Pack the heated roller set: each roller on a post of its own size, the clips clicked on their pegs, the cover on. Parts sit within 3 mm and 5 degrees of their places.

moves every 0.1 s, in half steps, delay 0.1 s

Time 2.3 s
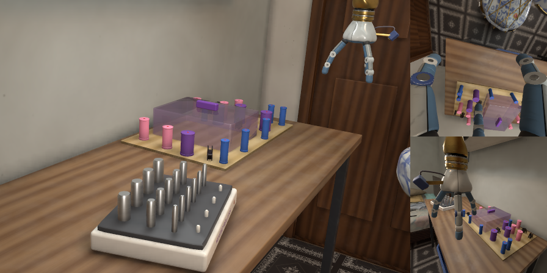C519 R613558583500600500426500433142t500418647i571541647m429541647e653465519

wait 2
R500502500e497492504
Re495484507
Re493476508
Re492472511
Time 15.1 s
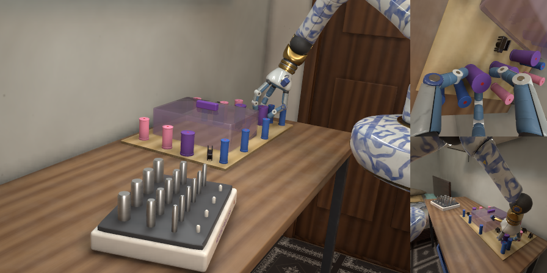C519 R556601621457590490422469555044t500470646i526515646m473515646e602489569

Rt500504500i497498500m503498500
Rt500504500i497498500m503498500
Rt500504500i496498500m503498500
Rt500499500i500501500m500501500
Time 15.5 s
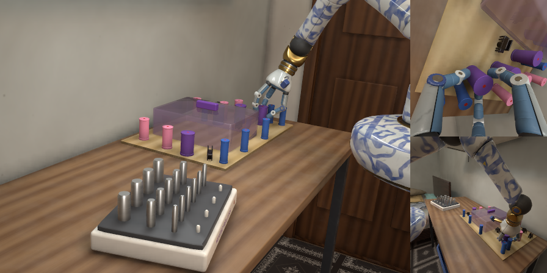C519 R556601621457590490422469555037t500474647i523513646m476513646e602490570

Rt500504498i495497498m505498498
Rt500508497i490494496m510494496
Rt500511496i486492494m514492494
hold
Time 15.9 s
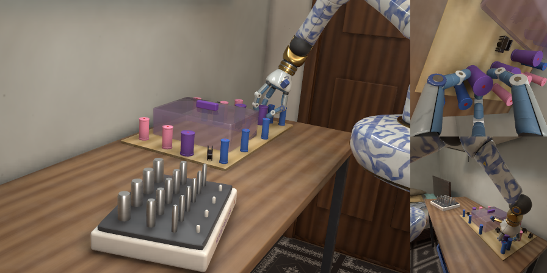C519 R556601621457590490422469555035t500475646i522513646m477513646e602489570

Ri488493495
Rm512493495
Ri489493495
R499500498
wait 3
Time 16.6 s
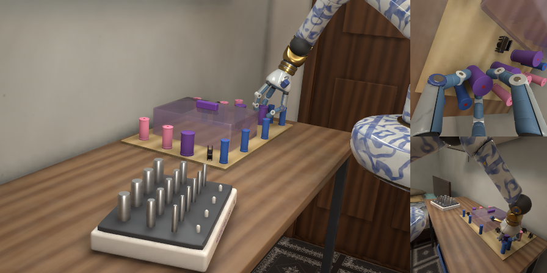C519 R556601621457590490422469555034t500476646i521512646m478513646e601489570

R500486500
R500468500
R500440500500496500500
R498420497502494499500
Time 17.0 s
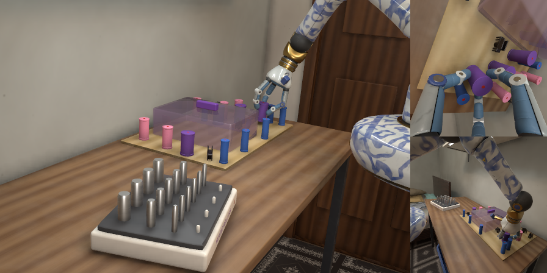C519 R556597621457590490422469555034t500475646i521512646m478512646e602488569

R492406482501494497500
R484408459499494498500
R472426433499492498500
R462450411499492498500
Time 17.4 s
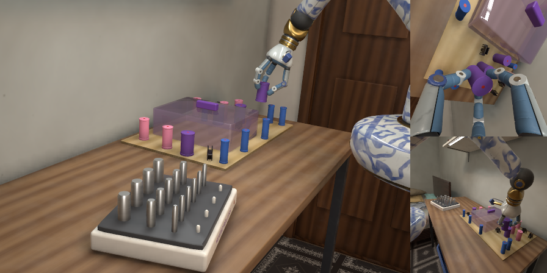C519 R553578616458590489420469551033t500475646i521512646m478512646e603477561

R455472399499492498500
R453486396500492500500
R454494395500492500500
R454496395499492498500
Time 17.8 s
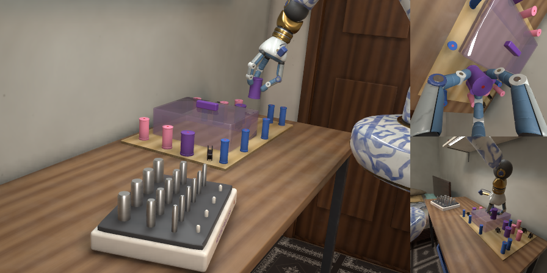C519 R544573595460591487417469546033t500475646i521512646m478512646e602466548

R454496395499492498500e484478447
R453496396499492498500
R453498396499492498500
R454498395499492498500
